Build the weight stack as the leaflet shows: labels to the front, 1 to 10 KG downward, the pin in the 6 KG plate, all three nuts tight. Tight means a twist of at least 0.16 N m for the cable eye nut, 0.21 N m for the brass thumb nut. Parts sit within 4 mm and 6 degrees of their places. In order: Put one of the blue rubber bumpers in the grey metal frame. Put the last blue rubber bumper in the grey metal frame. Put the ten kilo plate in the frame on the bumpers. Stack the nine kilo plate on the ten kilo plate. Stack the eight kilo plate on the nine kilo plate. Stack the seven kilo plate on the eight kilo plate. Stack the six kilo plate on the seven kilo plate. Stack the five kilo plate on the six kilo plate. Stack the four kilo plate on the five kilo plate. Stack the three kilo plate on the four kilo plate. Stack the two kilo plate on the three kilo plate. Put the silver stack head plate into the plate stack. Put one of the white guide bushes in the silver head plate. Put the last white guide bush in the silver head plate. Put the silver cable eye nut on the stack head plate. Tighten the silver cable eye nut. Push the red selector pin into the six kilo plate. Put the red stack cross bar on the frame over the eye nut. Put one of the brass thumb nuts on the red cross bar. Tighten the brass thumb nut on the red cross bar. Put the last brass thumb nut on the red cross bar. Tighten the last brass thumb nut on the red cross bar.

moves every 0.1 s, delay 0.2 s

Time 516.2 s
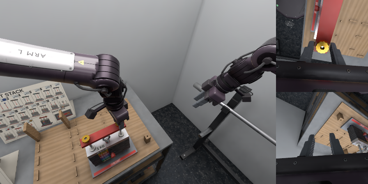C544 R565604340465592520455503411034e625554263 L479617321500600500426500567037e416518293

L499499499500443500500
L499500498500443500500e497512505
L499500498500444500500e499507503
L499499499500444500500e502500501
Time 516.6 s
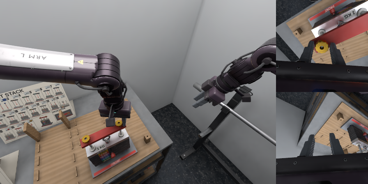C544 R565605340465592520455503411034e625554263 L479617321500600500401500486037e414523295

L499499499500444500500
L500500498500448500500e501502502
L499500498500468500500
L499499499500489500500
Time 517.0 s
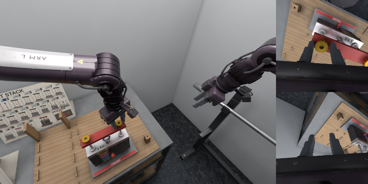C544 R565605340465592520455503411034e625554263 L479617321500600500438500422037e414524295

hold
hold
L499499499500476500500e503498500
L499499499500452500500e503497499
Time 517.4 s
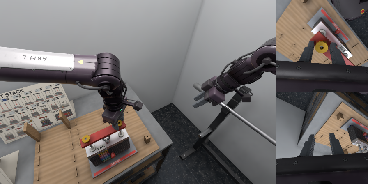C544 R565605340466592520455503411034e625554263 L480617321500600500463500407037e414524295

L499500498500445500500
L499500498500444500500e501500501
L498500499500443500500e502498500
L499499499500447500463
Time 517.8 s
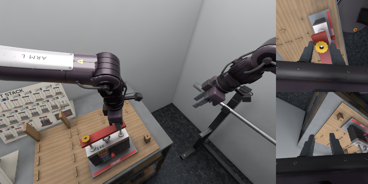C544 R565604340465592520455503411034e625554263 L480617321500600499531499405037e414523295

L500499499500468500500
hold
L499499499500499500500
hold
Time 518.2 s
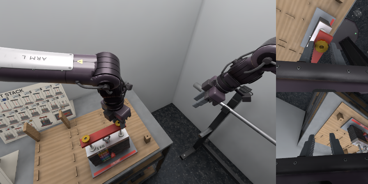C544 R565604340466592520455503411034e625554263 L479617321500600500580500440031e414525295

hold
L499499498500504500500
L499499498500524500500e503494499
L499499498500546500500
L499500498500555500500e506489497
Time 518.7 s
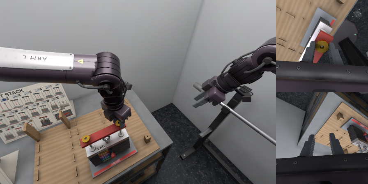C544 R565604340465592520455503411034e625554263 L479617321500600500575500434030e414523295

L499500498500556500500
L499500498500556500500e506489497
L499500498500556500500
L500499498500556500500e508488496
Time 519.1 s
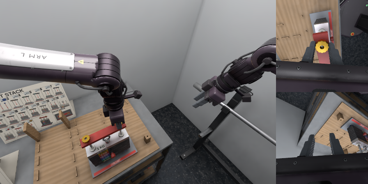C544 R565605340466592520455503411034e625554263 L479617321500600500502500400030e416518293

L499499497500557500500
L499499497500557500500
L499499497500556500500e509488495
L499499497500556500500
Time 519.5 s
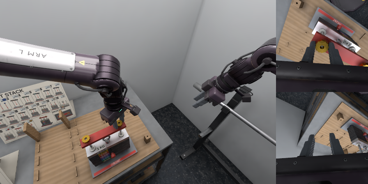C544 R565605339466592520455503411034e625554263 L479617321500600500424500435030e419514291

L499499497500557500500e511488495
L499500497499557500500
L499500497500556500500
L499500497500556500500
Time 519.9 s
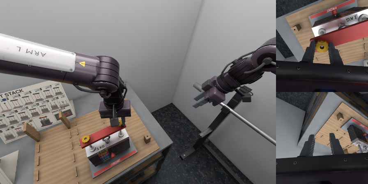C544 R565605339465592520455503411034e625554263 L479617321500600500401500516030e423508288

L499500497500557500500e506497499
L498500497500557500500e500503502
L498500497500556501500e501503503
L498500497500556501500e502502503
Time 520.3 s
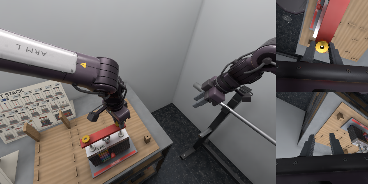C544 R565605340465592520455503411034e625554263 L479617321500600501449500586030e424506286

L498500498500556500500
L498500498500556500500e503501501
L498500498500556501500e500504503
L498499498500556500500e502502502
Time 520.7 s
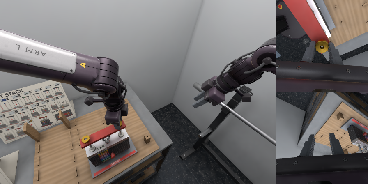C544 R565605340465592520455503411034e625554263 L479617321500600500533500595030e424506286

L498499498500552500510
L499499498500532500507
L499499498500511500500
hold
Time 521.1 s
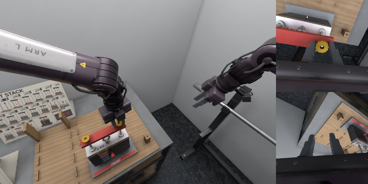C544 R565604340465592520455503411034e625554263 L479617321500600500588500548030e425505286

hold
hold
L499500499500496500500
L499500499500476500500
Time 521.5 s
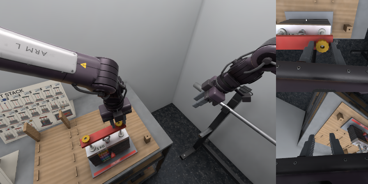C544 R565604340466592520455503411034e625554263 L479617321500600500592500539037e426504286

L499500500500454500500
L499499500500445500500
L498499499500444500500
L498500498501444500500
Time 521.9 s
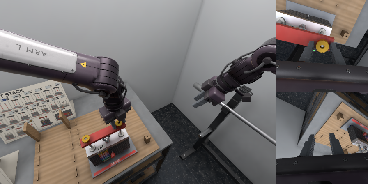C544 R565605340465592520455503411034e625554263 L479617321500600500563500577037e422508288

L499500498501444500500e496512507
L500499498500444500500
L500499499500444500500
L499500499500443500500e496512506
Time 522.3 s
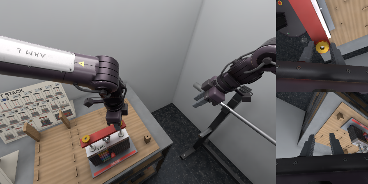C544 R565605340466592520455503411034e625554263 L479617321500600500482500598037e419514291

L499500499500443500500
L499499499500444500500
L499499498500444500500
L499500498500444500500e497510505
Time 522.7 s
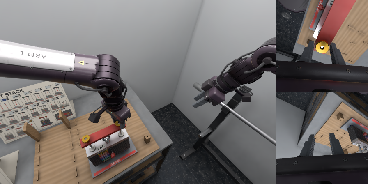C544 R565605340466592520455503411034e625554263 L479617321500600500413500549037e416519293

L499500499500448500500
L499500499500468500500
hold
hold
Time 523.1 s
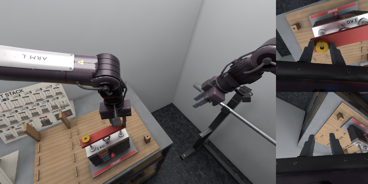C544 R565605340466592520455503411034e625554263 L479618321500600500404500472037e414524295

L499499498501500500500
hold
L499499499500500500500
hold
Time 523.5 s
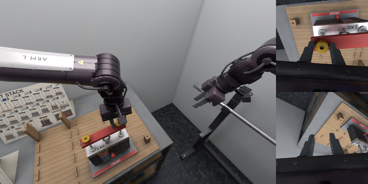C544 R565605340465592520455503411034e625554263 L479618321500600500405500469037e414524295

hold
L499500498500476500500e501502501
L499500498500452500500e502499500
L499499499500444500500
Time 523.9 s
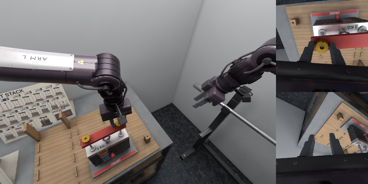C544 R565605340466592520455503411034e625554263 L479617321500600500405500469037e414523295

L499499499500444500500e502498500
L498500499500444500500e502497500
L499499498500444500500e501503502
L500499498500443500500e502500501
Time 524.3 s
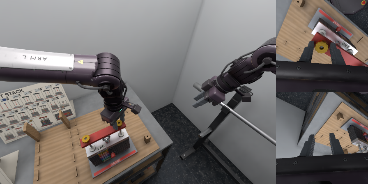C544 R565604340466592520455503411034e625554263 L479617321500600500456500410037e414523295

L499500499500443500500
L499500499500444500500e500499500
L498500499500448500463e502497499
L499499499500468500500
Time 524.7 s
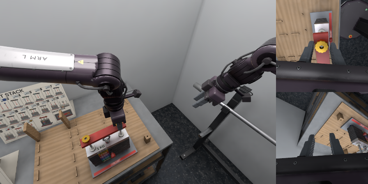C544 R565605340465592520455503411034e625554263 L480618321500600500551500414037e414523295

L499499498500489500500
hold
hold
hold
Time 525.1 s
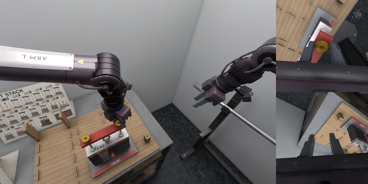C544 R565604340465592520455503411034e625554263 L479617321500600500580500440037e414523295

L500499499500504499500
L500499499500525499500
L500500498500546500500e506490498
L500500498500554500500
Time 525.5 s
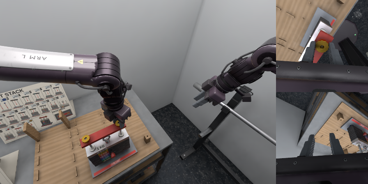C544 R565604340466592520455503411034e625554263 L479617321500600500575500434030e414523295

L500500498500556500500
L500500498500557500500e507488496
L500500498500557500500
L500500498500557500500
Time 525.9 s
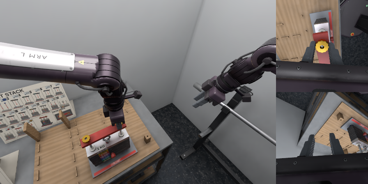C544 R565605340466592520455503411034e625554263 L479617321500600500502500400030e417517293

L500499497500557500500e509488495
L500499497500556500500
L500500497500556500500e510488495
L499500497500557500500
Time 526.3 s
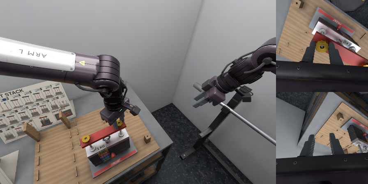C544 R565604340466592520455503411034e625554263 L480617321500600500425500434030e420512290

L499500497500557500500
L499500497499557500500e512488495
L499500497499556500500e508493498
L499500497500556500500e504498500
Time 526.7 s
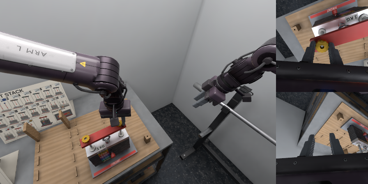C544 R565604340465592520455503411034e625554263 L479617322500600500401500516030e424506287

L498500497500557500500e501502502
L498500497500557500500
L498500497500556500500e502501501
L498500497500556500500e500503503
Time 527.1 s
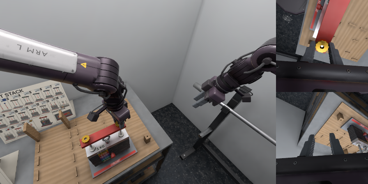C544 R565605340465592520455503411034e625554263 L479618321500600500440500580030e424506287

L498500497500556500500e501502502
L498500498500556500500e500503503
L498500498500556500500
L498500498500556500500
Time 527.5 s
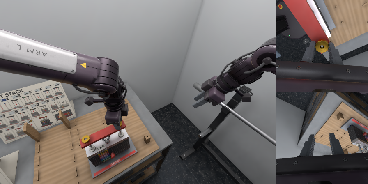C544 R565605340466592520455503411034e625554263 L480618321500600500533500595030e424506287

L498500498501553500510
L498499498501532500507
L498499499500510500500
L498499499500502500500
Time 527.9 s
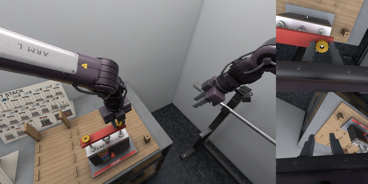C544 R565605340465592520455503411034e625554263 L479618321500600500590500543030e427503285

hold
hold
L500500499500496500500
L500500499500475500500
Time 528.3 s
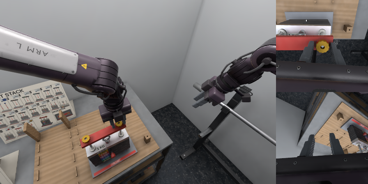C544 R565605340466592520455503411034e625554263 L479618321500600500592500539037e428503285

L499499499500454500500
L498499499500446500500
L499500498500444500500
L499500498500443500500
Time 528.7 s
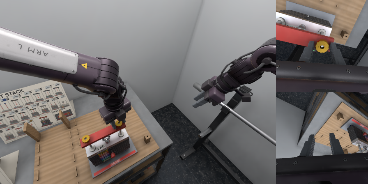C544 R565605340465592520455503411034e625554263 L479618321500600500564500577037e424507287

L499499498500444500500
L500499499501444500500
L500500499501443500500e495511506
L499500499500444500500
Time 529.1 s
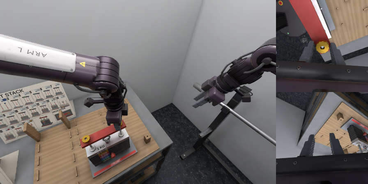C544 R565605340466592520455503411034e625554263 L479618321500600500482500598037e419513291

L499499499500448500500
L499499499500468500500
L499500499500489500500
L499500498
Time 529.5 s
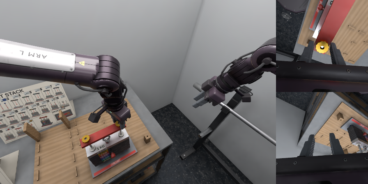C544 R565605340465592520455503411034e625554263 L479618321500600500417500556037e417517293

hold
hold
hold
L499499499500476500500
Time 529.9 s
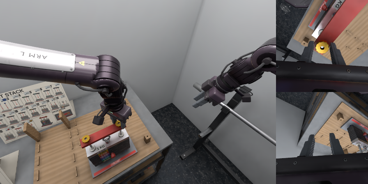C544 R565605340465592520455503411034e625554263 L479618321500600500415500552037e417517293

L499499499500452500500e497509504
L499500499500445500500
L498500499500444500500
L498500498500444500500e497511504
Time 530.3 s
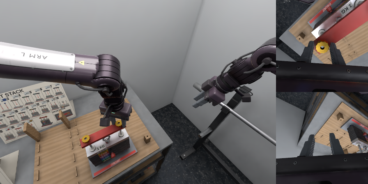C544 R565605340466592520455503411034e625554263 L479617321500600500400500508037e415521294

L499499498500444500500e500506503
L500499499501444500500e502500501
L500500499500443500500
L499500498500443500500e502500501
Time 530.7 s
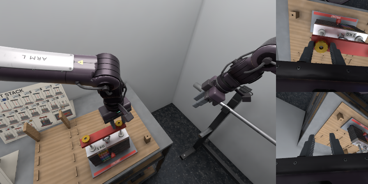C544 R565604340465592520455503411034e625554263 L479617321500600500430500429037e414523295

L498500499500444500500e503497500
L499499499500444500500
L499499498500444500500e502500501
L498499499500444500500
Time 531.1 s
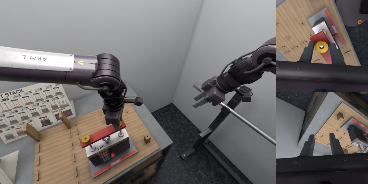C544 R565605340465592520455503411034e625554263 L479618321500600500509500400037e414524295

L499499499500447500463e501502501
L499500498500467500500
hold
hold
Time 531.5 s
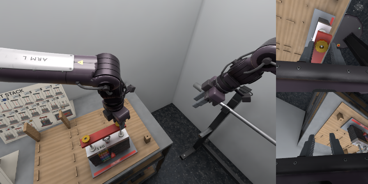C544 R565605340466592520455503411034e625554263 L479618321500600500574500433037e414524295

hold
hold
L499500499500504499500
L499500499500523500500e504494499
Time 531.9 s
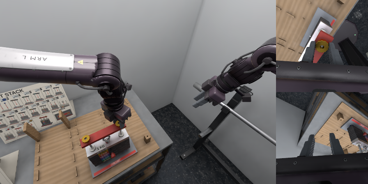C544 R565604340466592520455503411034e625554263 L479617321500600500580500440030e414524295

L499500498500544500500
L500500498500553500500e506489497
L500500498500555500500
L500500498500555500500
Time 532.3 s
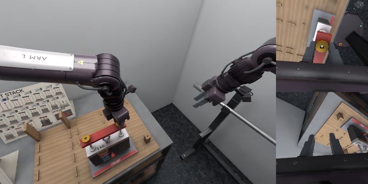C544 R565604340466592520455503411034e625554263 L479617321500600500545500411030e415520294

L500500498500555500500e508488497
L500500498500555500500
L500500497500555500500
L500500497500555500500e510488495
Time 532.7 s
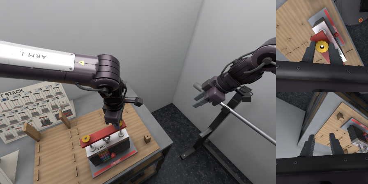C544 R565605340466592520455503411034e625554263 L479618321500600500463500407030e418515292

L500500497500555500500
L499500497500555500500
L499500497500555500500e511489495
L499500497500555500500
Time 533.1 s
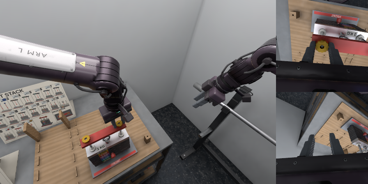C544 R565605339466592520455503411034e625554263 L479618321500600500410500457030e421511290

L499500497500555500500
L499500497500555500500e506497500
L499500497500555500500e501502502
L498500497500555500500e502502502
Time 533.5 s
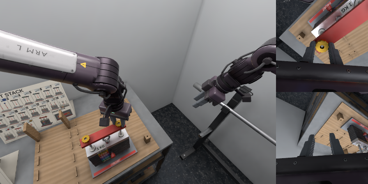C544 R565605340465592520455503411034e625554263 L479618322500600500408500539030e424506287

L498500497500555500500e502501502
L498500497500555501500e503500501
L498500497500551501500e500504503
L498500498500531500500
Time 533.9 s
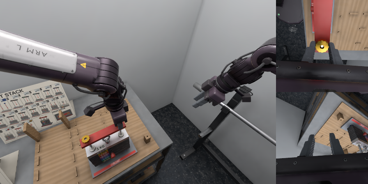C544 R565605340465592520455503411034e625554263 L479618321500600500479500598030e424506287

L498500498500510500500
hold
hold
L497500498500507500500
